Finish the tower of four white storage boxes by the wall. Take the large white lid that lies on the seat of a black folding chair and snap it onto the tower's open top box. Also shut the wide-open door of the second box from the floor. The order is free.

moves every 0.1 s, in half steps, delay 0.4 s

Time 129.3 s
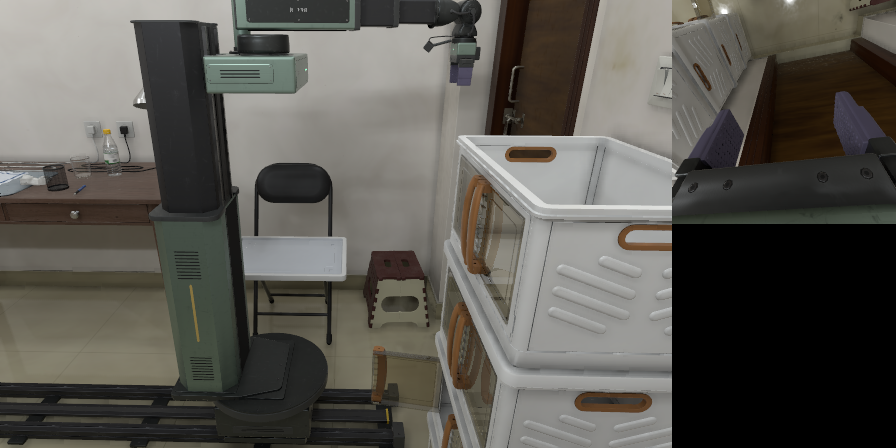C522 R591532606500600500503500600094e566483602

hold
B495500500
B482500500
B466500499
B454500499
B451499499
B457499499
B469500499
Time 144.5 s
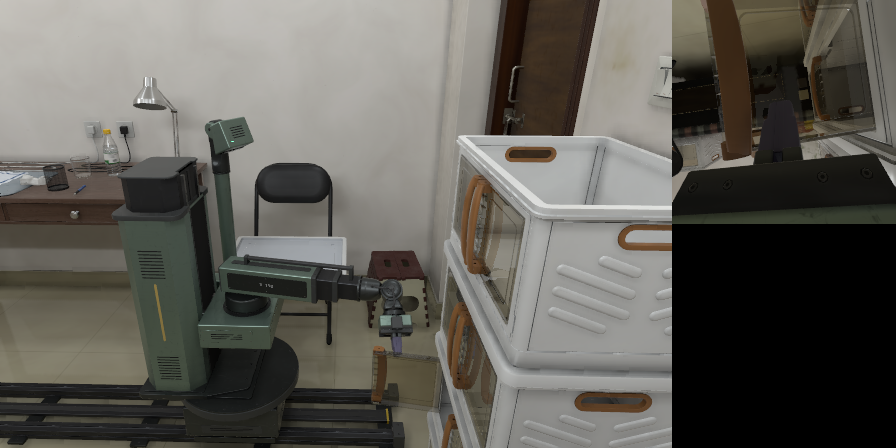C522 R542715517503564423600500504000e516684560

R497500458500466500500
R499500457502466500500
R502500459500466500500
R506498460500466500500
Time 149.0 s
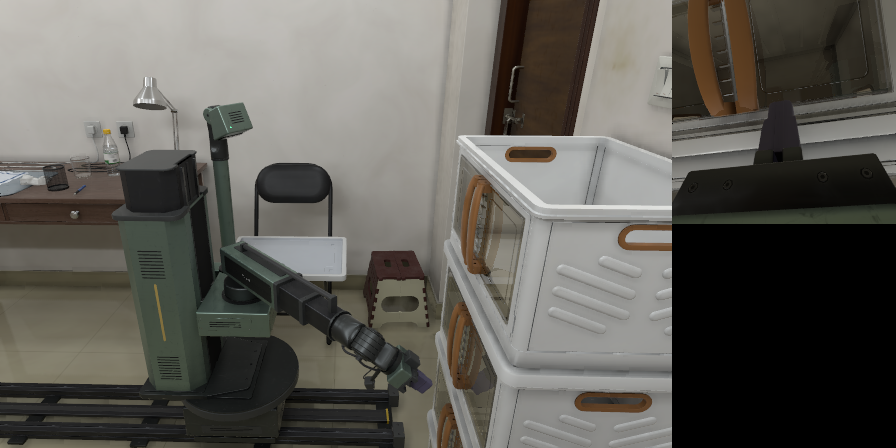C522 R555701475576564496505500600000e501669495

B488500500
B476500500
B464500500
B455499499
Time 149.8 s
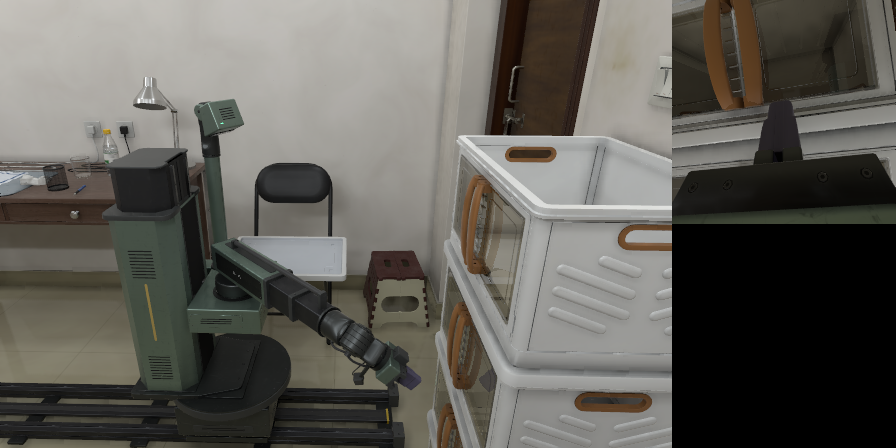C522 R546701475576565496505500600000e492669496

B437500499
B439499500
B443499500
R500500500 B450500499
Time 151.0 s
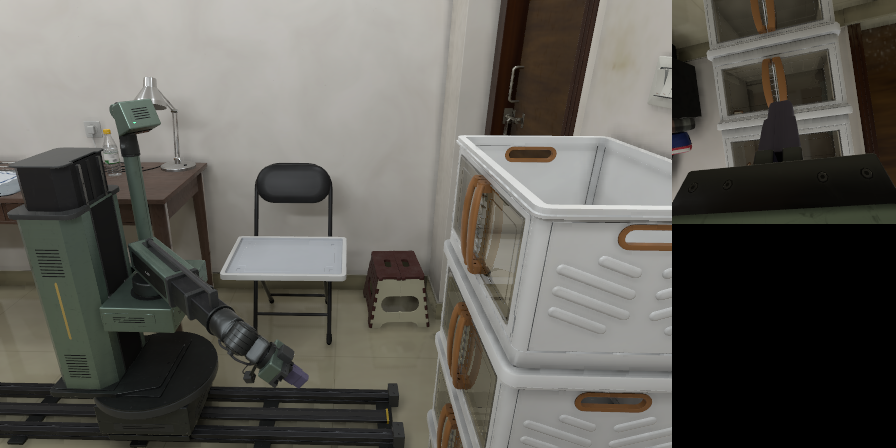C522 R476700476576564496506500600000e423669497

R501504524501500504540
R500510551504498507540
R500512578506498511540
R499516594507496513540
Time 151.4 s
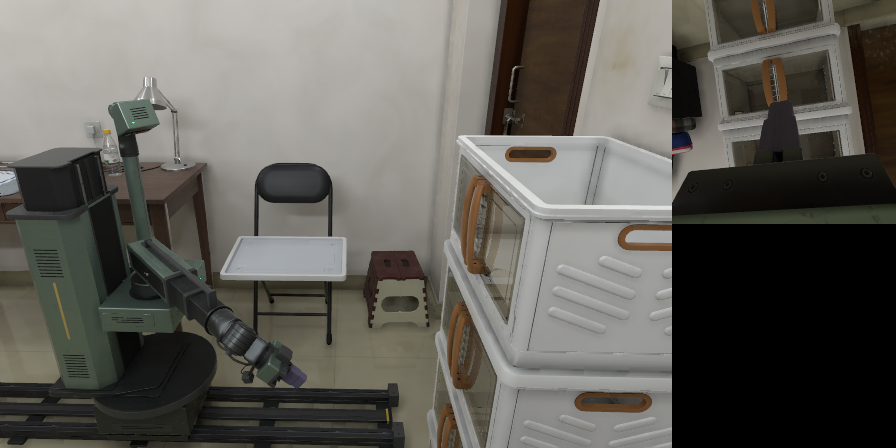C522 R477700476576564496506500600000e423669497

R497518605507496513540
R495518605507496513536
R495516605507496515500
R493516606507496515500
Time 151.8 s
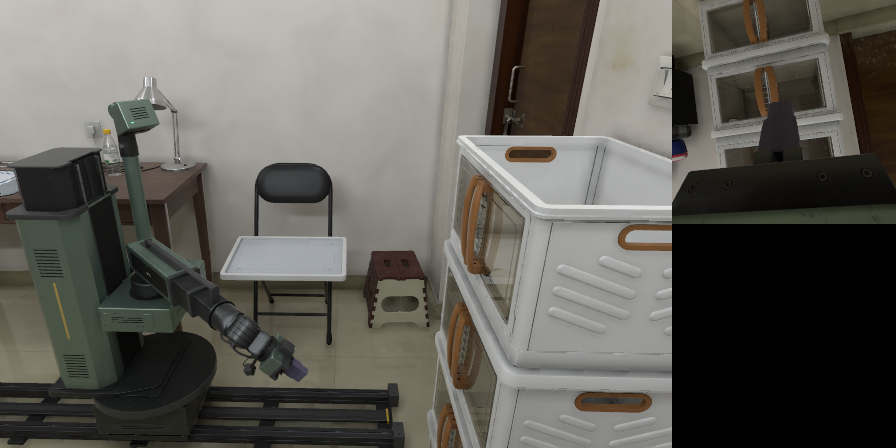C522 R477703489572569499505497600012e424669510

R491514604507496515500
R491514604507496515500
R491512602507496515500
R487514603507496513500
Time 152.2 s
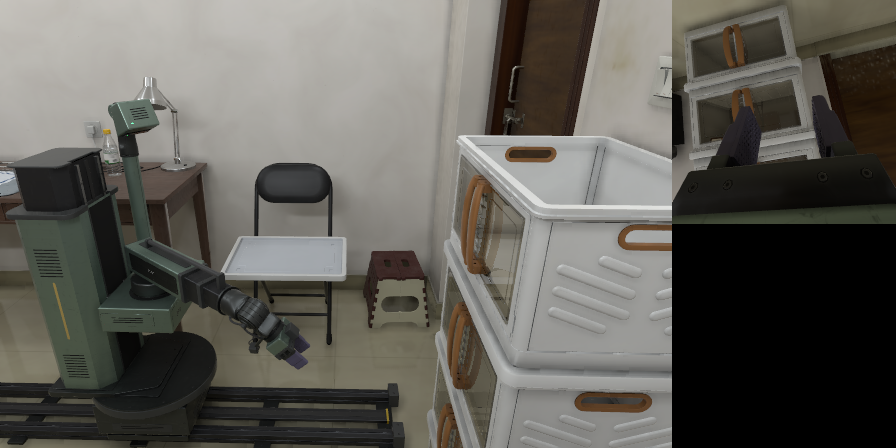C522 R476706513564576504503493600055e424669528

R485512605509496512500
R485510605509496514500
R485510603507496515500
R483510604507496515500
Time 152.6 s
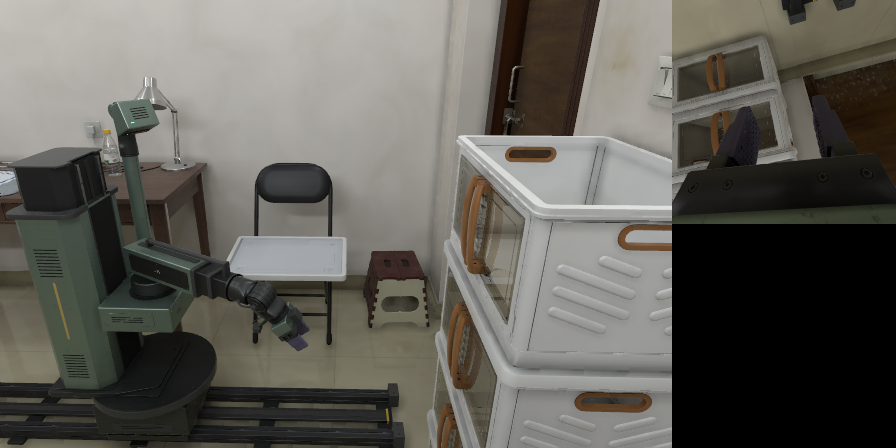C522 R473709536556583509501488599055e424669545

R481510604509494514500
R481508602509494512500
R479506605509496512500
R479506606509496514500
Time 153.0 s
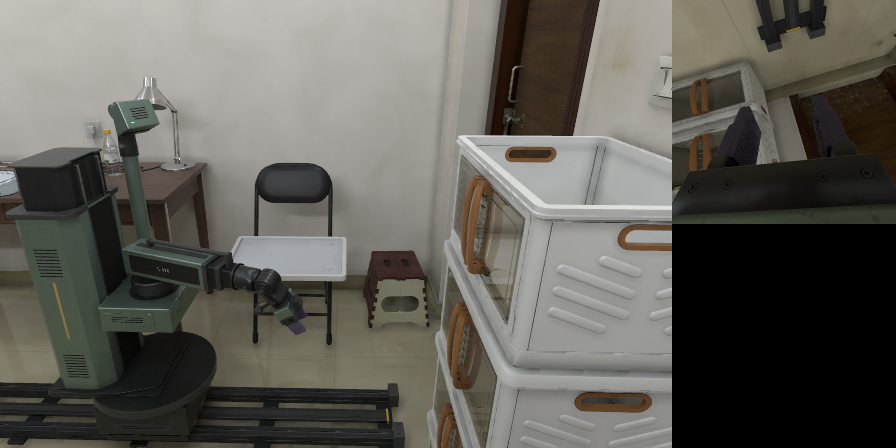C522 R470711556548587514501484599055e424669558

R477506605509496514500
R476504601507496515500
R474504601509496514500
R475502603509496514500
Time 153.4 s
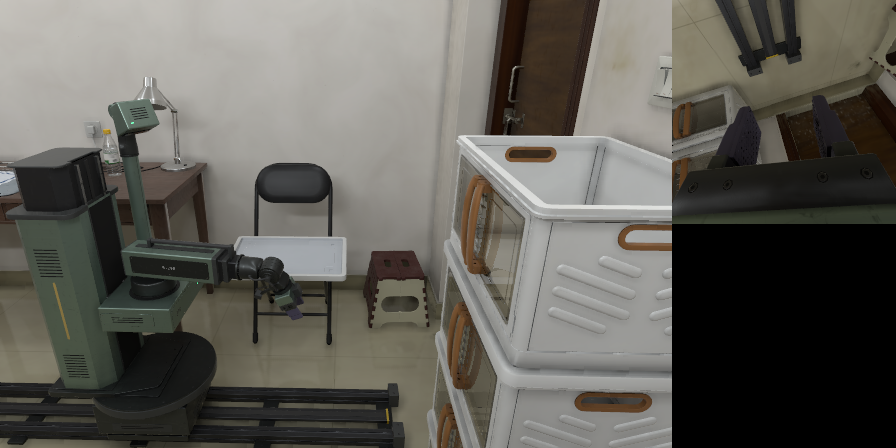C522 R465713582537591520500478598055e422669578

R473502604509496514500
R472500602509496514500
R472500602509494514500
R470500602509494514500
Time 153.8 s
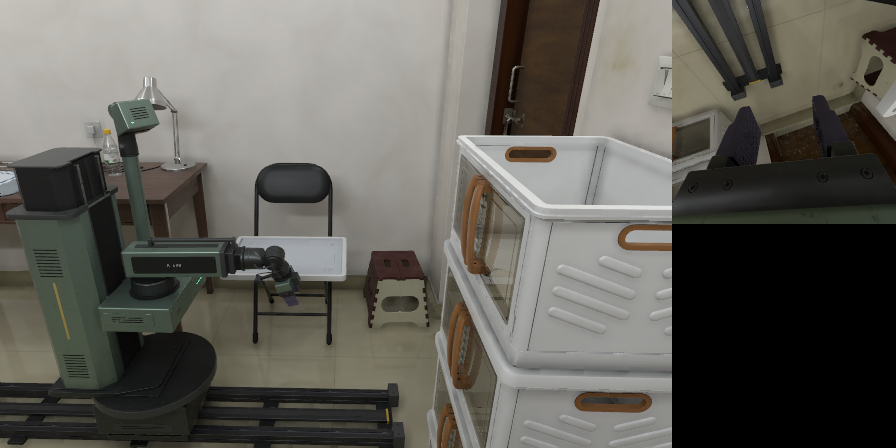C522 R459715605526593526500473596055e421669593

R468500601509496514500
R470498600509496514500
R472496590509496514500
R475496577507498513500
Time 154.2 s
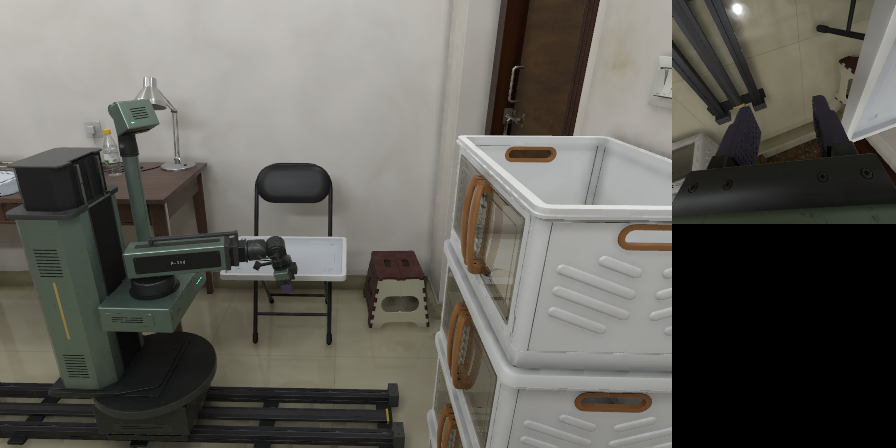C522 R454715624517594530501469595055e421669604

R482496559506498509500
R488496539505498505500
R496498519
R499498506
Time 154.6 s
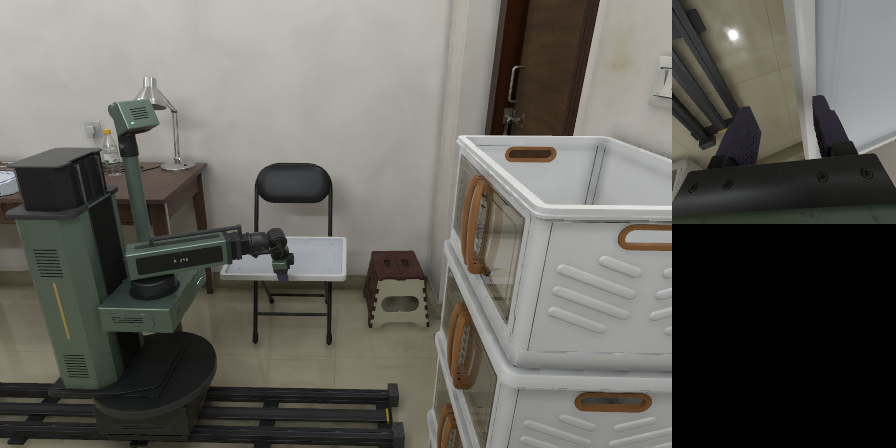C522 R446715647505593536502464593055e420669621

hold
hold
R500500502
R500510502e502510502
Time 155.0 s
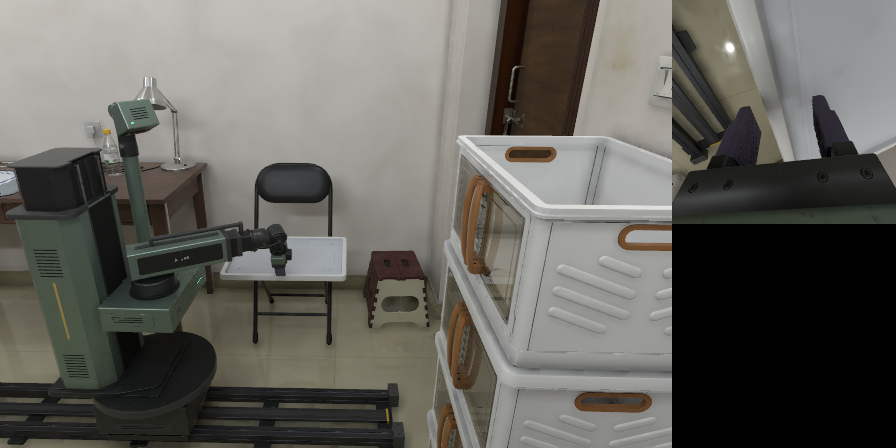C522 R443714655502593538503462593055e420669625

R500526500e502526500
R502540500e502538500
R500544500e502544500
R500536500e502536500
R500518500e502518500
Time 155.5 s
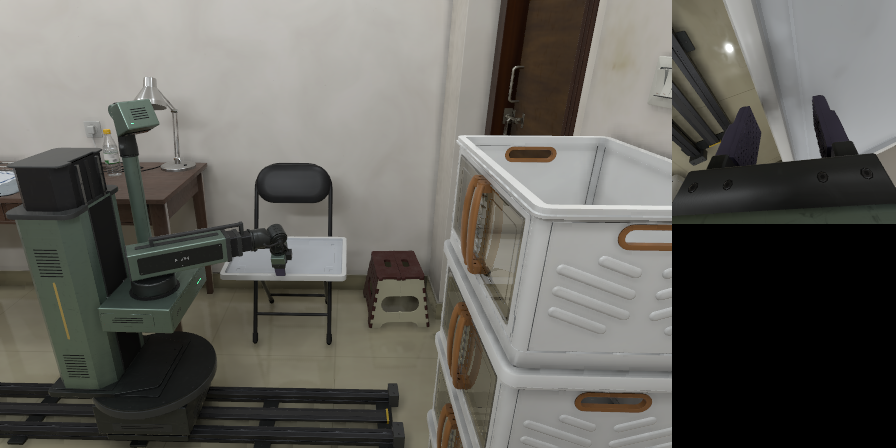C522 R443715655502592538502462592055e420670625

hold
hold
R500500500500500500460
R500500500500500500460
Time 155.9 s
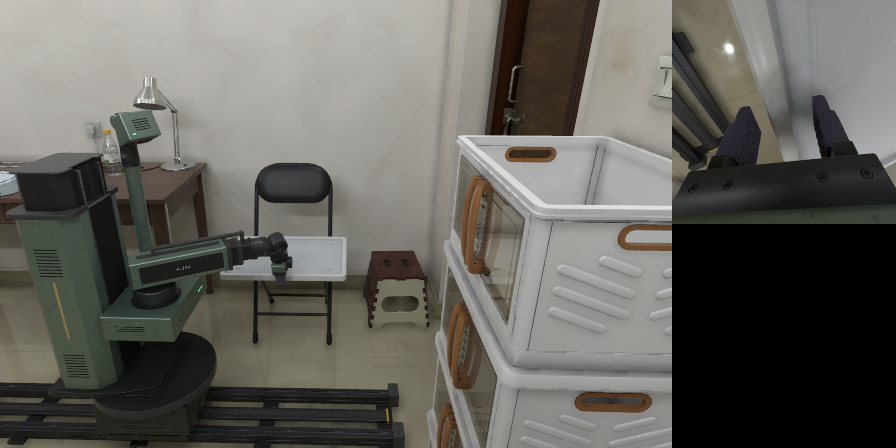C522 R443723655501592538502462592055e420678625

R500500500500500500460
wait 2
R500500500500500500460
R500500500500500500469
hold
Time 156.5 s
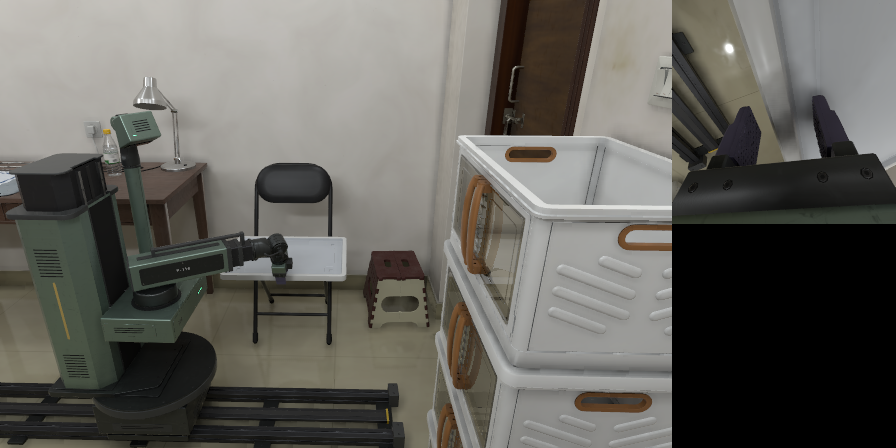C522 R443724655501592538502462592055e420679625

R500500500
hold
hold
R500498500
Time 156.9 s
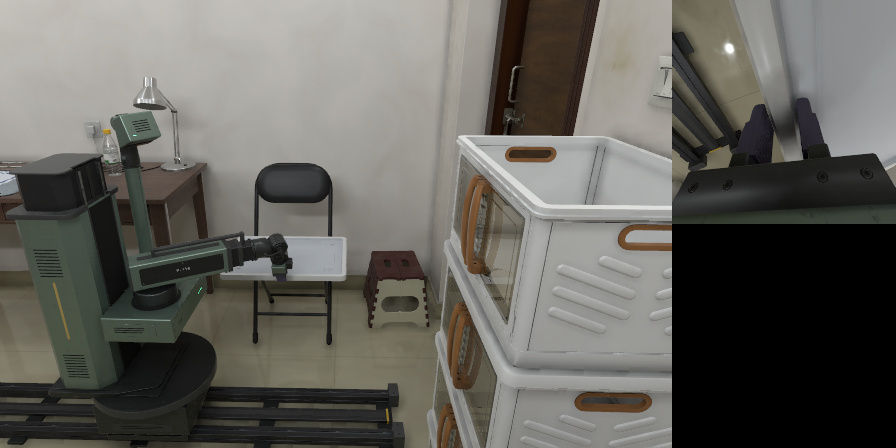C522 R443724655501593538503462592027e420679625

R500486500e502488498
R500470500e502470498
R500454500e501460496
R500448500e500456492
R500454500508500500500e501460494
R500470500e501474496
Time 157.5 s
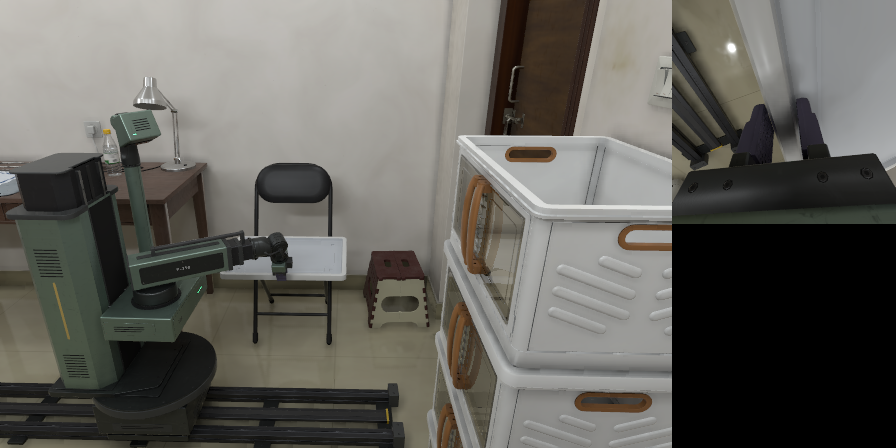C522 R443721655501593536503464593027e420676626

hold
hold
hold
hold
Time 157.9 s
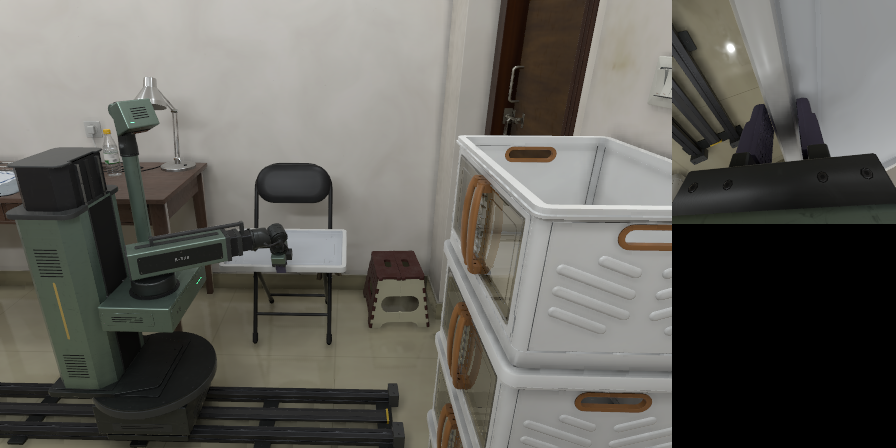C522 R443713655501593538502462593027e421669625

hold
R500494500
R500486500e500490498
R500478502e500482498
R500470502e500474498
R500464500e500468498
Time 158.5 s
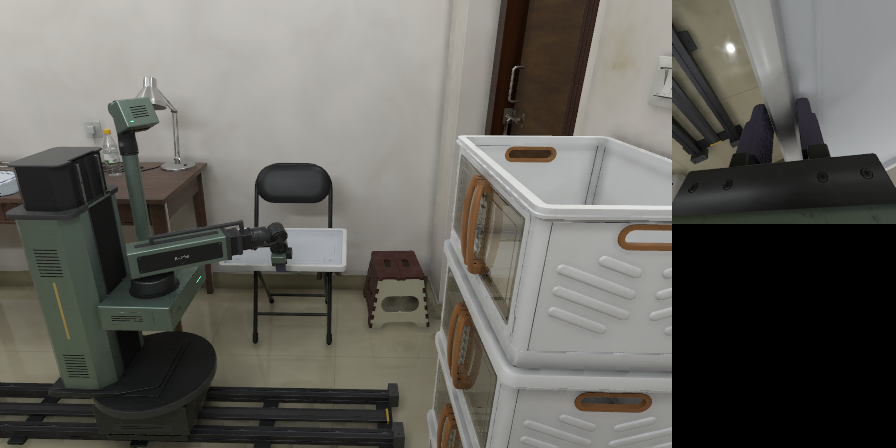C522 R444713655501593537503463593027e421668625

R498458500e499462496
R498452500e499460496
R500444500e499458494
R500440500e500456492
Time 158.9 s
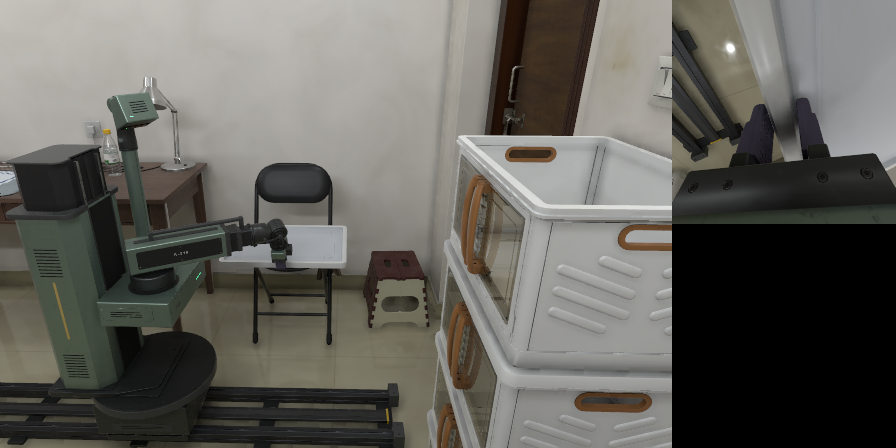C522 R444707655501593537503463593027e421662625

R500442500504500499500e499456496
R500444500e500458498
R500442500e502458498
R500442500e502458498
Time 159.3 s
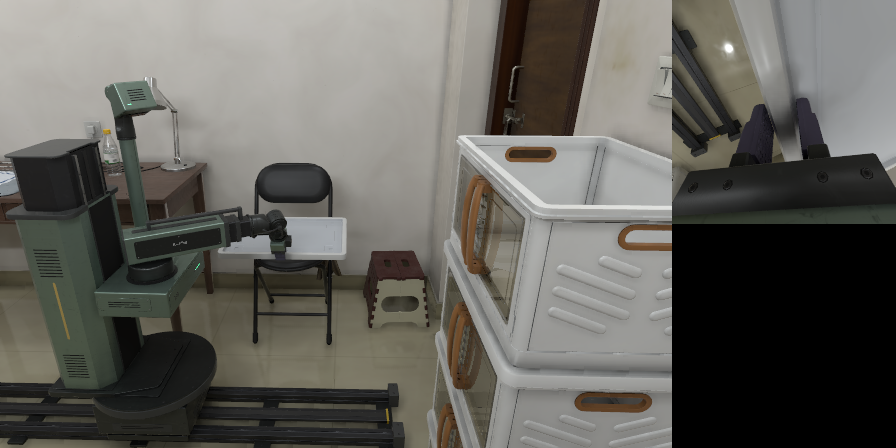C522 R443697655501592539503461592027e420652624

R500444500e502458500
R500444502e502458500
R500444502e502458500
R500444500e502458498
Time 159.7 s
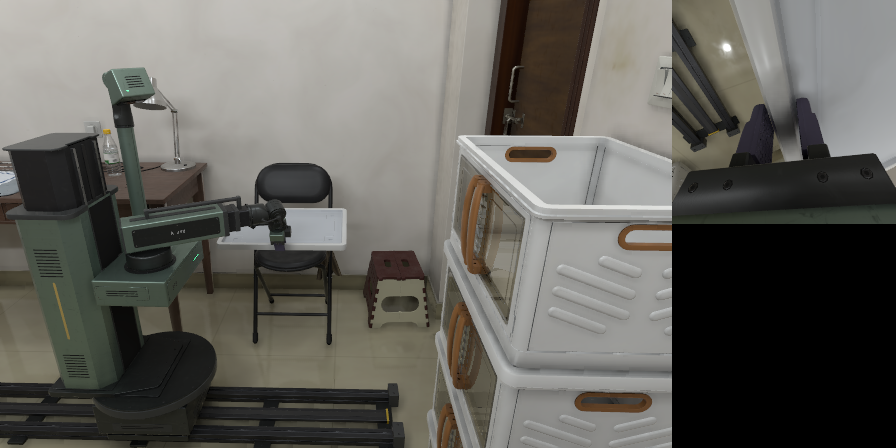C522 R443687655501592540502460592027e420642624

R500444500e499458496
R500442500e500458498
R500442500e500458498
R498442500e500458498
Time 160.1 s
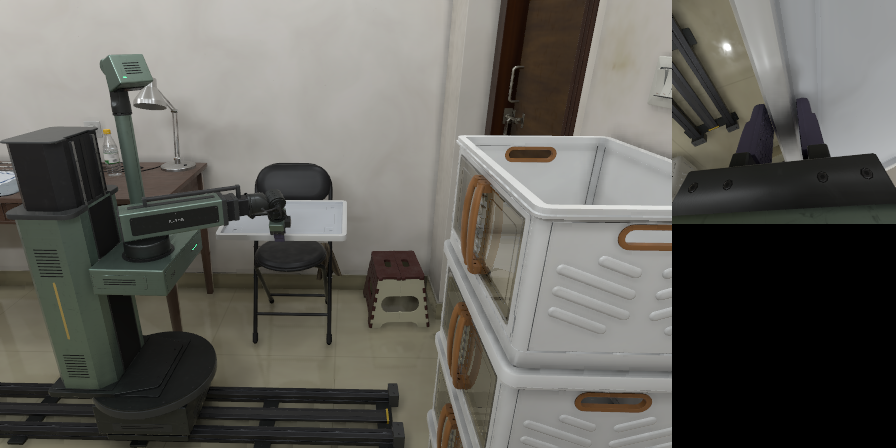C522 R444678655501592539502461592027e420635625

R498442500e500458498
R500442500e502458498
R500442500e502458498
R500444500e502458500
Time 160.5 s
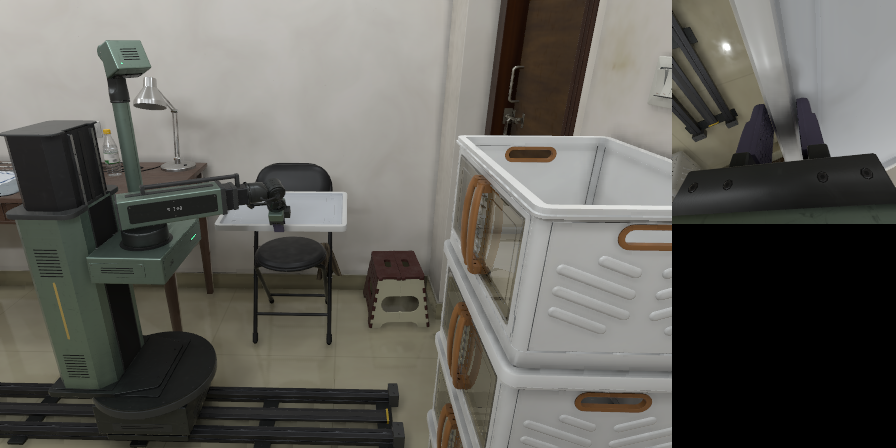C522 R444668655501592539502461592027e420625624

R500444500e502458500
R500444500e502458498
R500442500e502458498
R500442502e502458498
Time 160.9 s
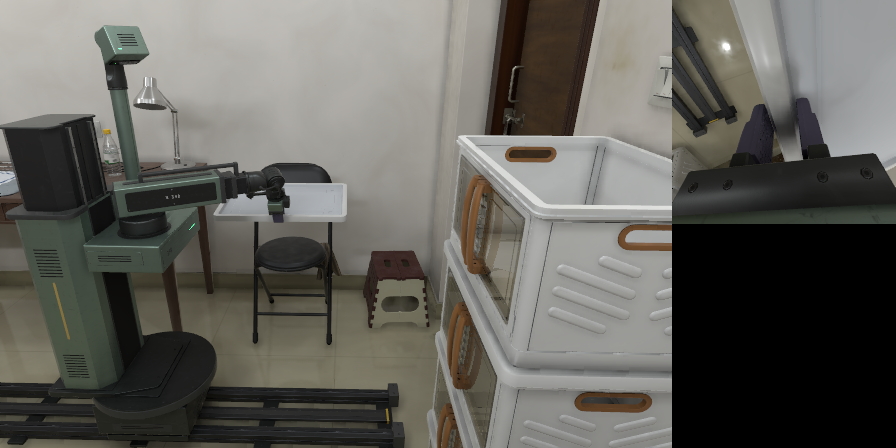C522 R443658655501592539502461592027e420615624

R500442502e502458498
R500442500e500458498
R500442500e500458498
R500444500e500458498
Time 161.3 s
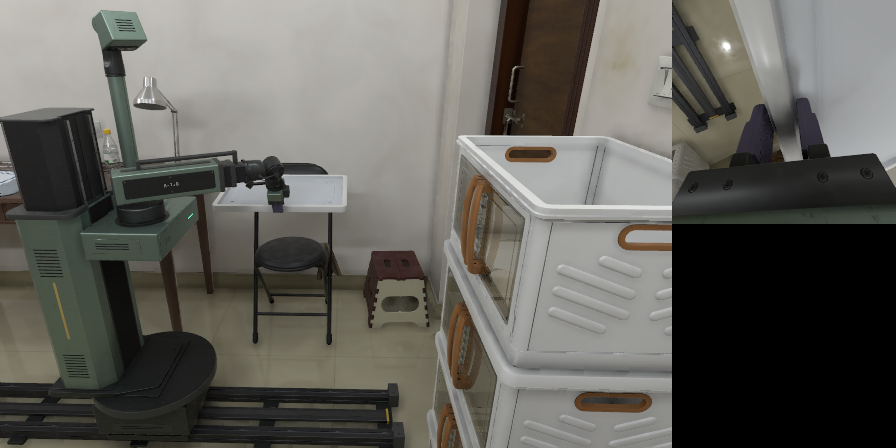C522 R444647655501592539502460592027e420602624

R500446500e500458500
R498452500e500458502
R498462500e500462502
R500472500e502476500
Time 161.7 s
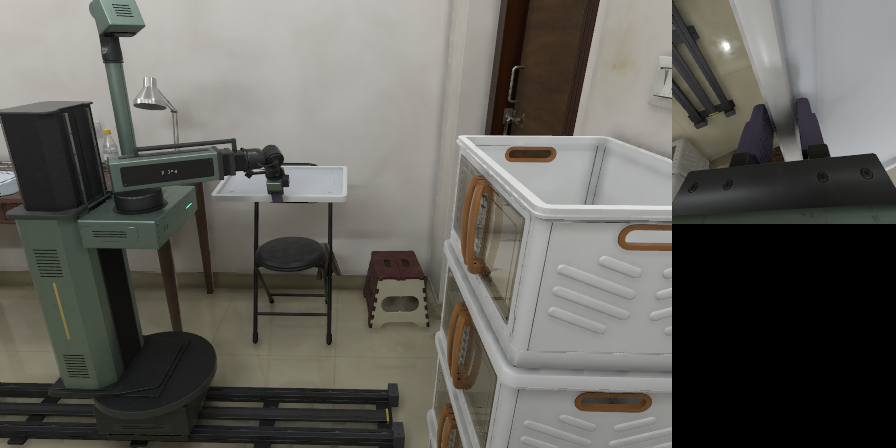C522 R444637655501592539502461592027e420592624

R502484500506500501500e502486500
R500492500e502494500
hold
hold
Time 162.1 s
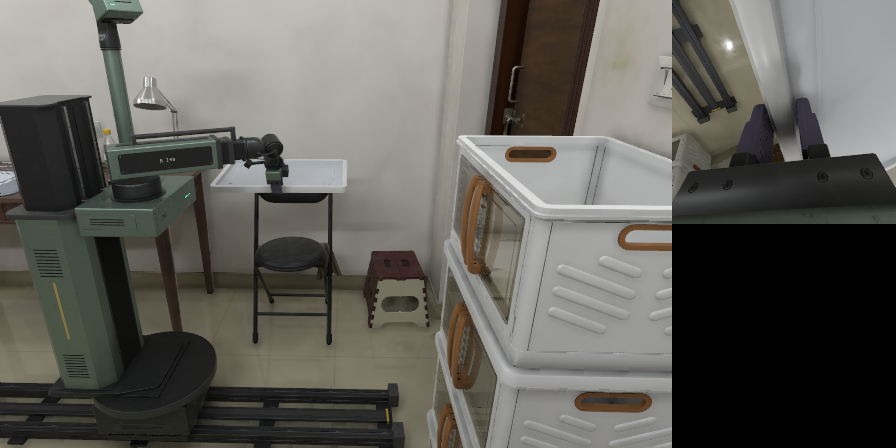C522 R443630655501593538502462593027e420584625

hold
R500494500
R500490500
R500482500e500486500
R500474502e500478500
R500468502e500470500
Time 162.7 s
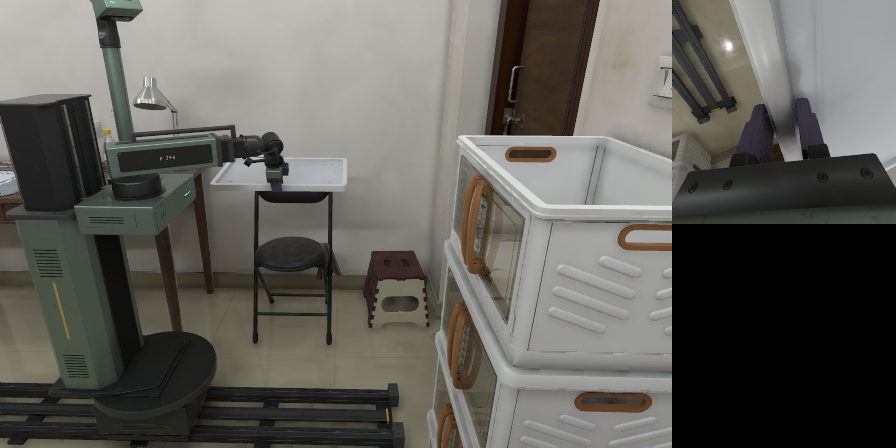C522 R443629655501592538502462592027e420584625

R500462500e500464498
R500454500e499460496
R500448500e499458496
R500442500e499456494
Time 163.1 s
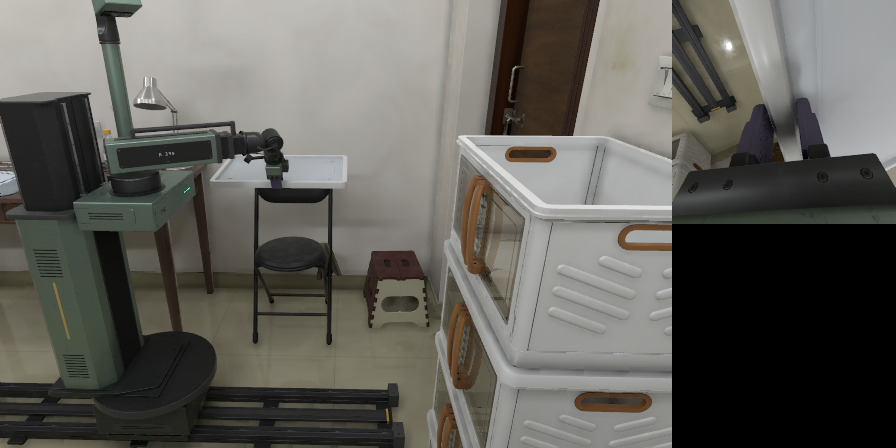C522 R444624655501592538502462592027e421579625

R498444500e499458496
R498444500e500458498
R500444500e500458498
R500442500e502458498
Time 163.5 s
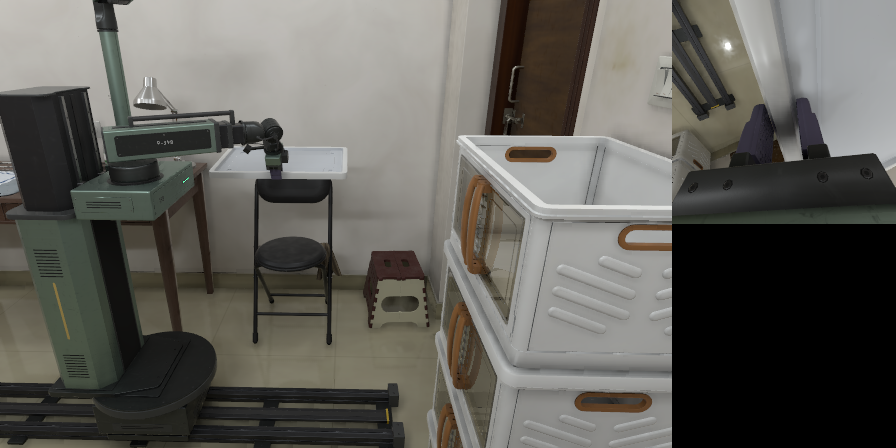C522 R444616655501592539502461592027e421572625

R500442500e500458498
R500444500e500458498
R500444500e500458500
R500444500e500458498
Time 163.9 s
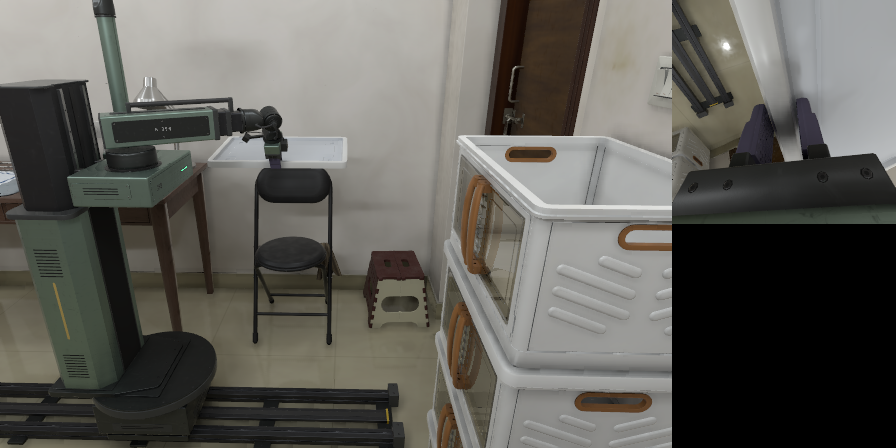C522 R443604655501592540502460592027e420560624

R500442500e500458498
R500442500e500458498
R500442500e500458498
R500442500e500458498
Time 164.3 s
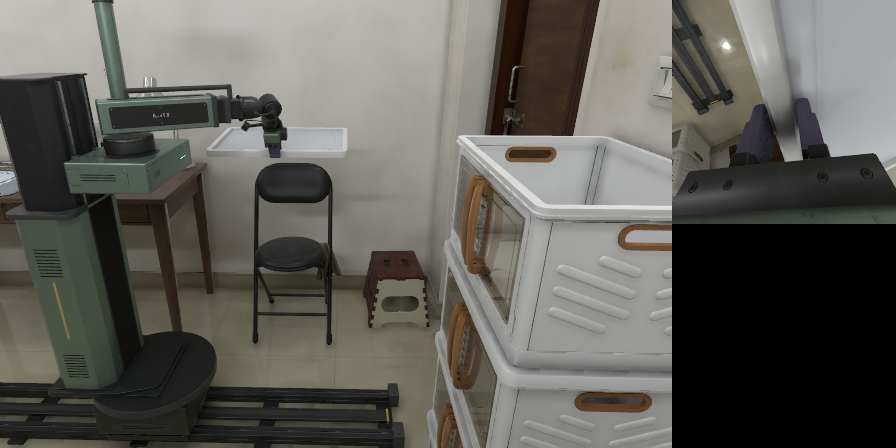C522 R443595655501592539502461592027e420550624

R500444500e500458500
R498444500e500458500
R498444500e500458500
R500442500e500458498
